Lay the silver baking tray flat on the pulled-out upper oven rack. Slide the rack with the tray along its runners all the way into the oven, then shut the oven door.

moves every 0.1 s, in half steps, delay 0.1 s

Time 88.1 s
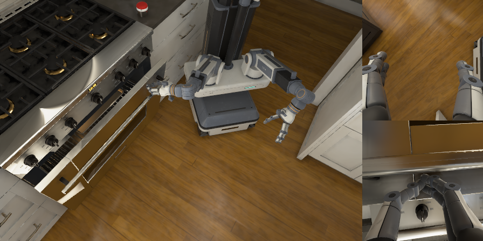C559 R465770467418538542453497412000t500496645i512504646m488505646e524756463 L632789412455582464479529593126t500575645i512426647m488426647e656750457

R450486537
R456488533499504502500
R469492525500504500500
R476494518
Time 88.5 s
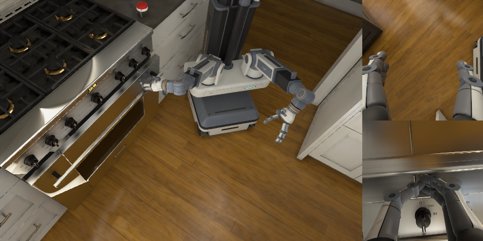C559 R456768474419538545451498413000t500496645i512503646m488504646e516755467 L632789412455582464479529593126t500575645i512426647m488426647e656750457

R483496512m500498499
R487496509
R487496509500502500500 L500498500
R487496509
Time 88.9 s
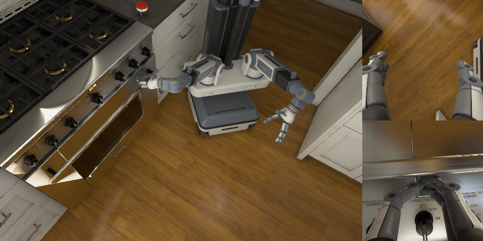C559 R451767477420538546450498414000t500495645i512503646m488504647e512755469 L632789412455582464479529593126t500575645i512426647m488426647e656750457

R487496509
R490496508
R493496506
R495496506502502501500m500498500
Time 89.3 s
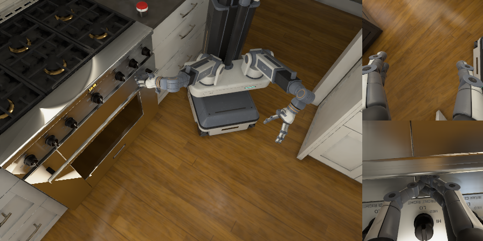C559 R449767478420538546449499414000t500495645i512503646m488504646e510754469 L632789412455582464479529593126t500575645i512426647m488426647e656750457

L501496503
hold
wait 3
Rt500502499
hold
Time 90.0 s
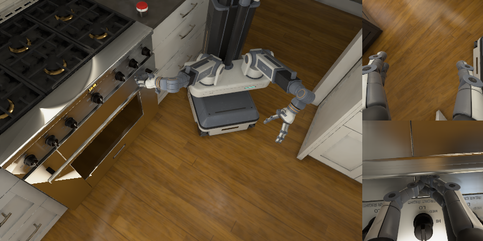C559 R449767478420537547449499414000t500495645i512503646m488503646e510755469 L632789412455582464479529593126t500575645i512426647m488426647e657750457

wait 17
R515490491498498499500t500500499i500501500m500501501
R534484474496496498500t500488501i500512501m500512502
R551480455495496497500t500477501i500519501m500519501 L500498500
R561476449495496497500t500473501i500523501m500524500
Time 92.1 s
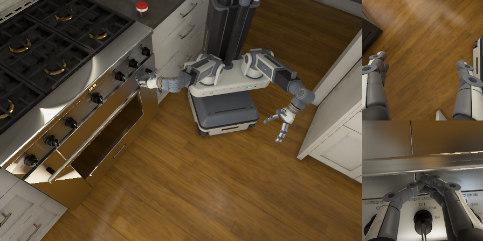C559 R452766475420538545450499413000t500493645i512505646m488505647e513753467 L632789412455582464479529593126t500575645i512426647m488426647e657750457

R567474445495494497500t500479500i500523500m500522499
R567476445495494497500m500515499
R564476448495494497500
R557478452496494498500m500504500
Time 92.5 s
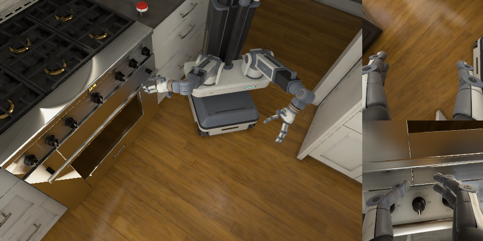C559 R466761464419541541454496411047t500466646i512531647m488530647e524748460 L632789412455582464479529593126t500575645i512426647m488426647e656750457

R546482462496496498500
R535486472496498498500
R518490484498498499500
hold
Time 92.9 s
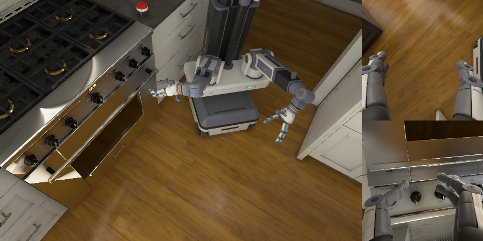C559 R476758455418543537456494410053t500465646i512534647m488534647e532743454 L632789412455582464479529593126t500575645i512426647m488426647e656750457

hold
hold
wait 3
R498498504
hold
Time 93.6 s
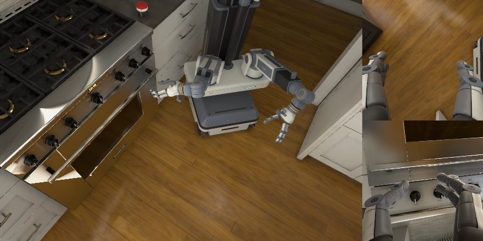C559 R477757454418544536457494410053t500465646i512535647m488534647e533743454 L632789412455582464479529593126t500575645i512426647m488426647e656750457

hold
hold
hold
hold
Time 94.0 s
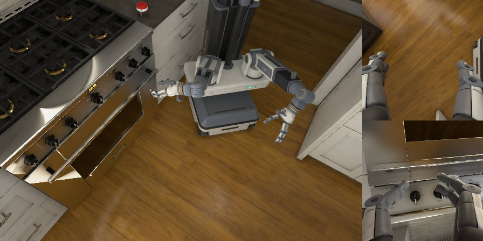C559 R477757454418544536457494410053t500465646i512535647m488534647e533743454 L632789412455582464479529593126t500575645i512426647m488426647e656750457

hold
hold
hold
hold
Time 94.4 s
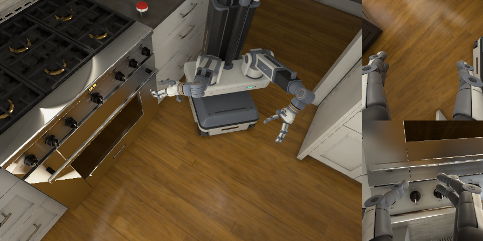C559 R477757454418544536457494410053t500465646i512535647m488534647e533743454 L632789412455582464479529593126t500575645i512426647m488426647e656750457

done
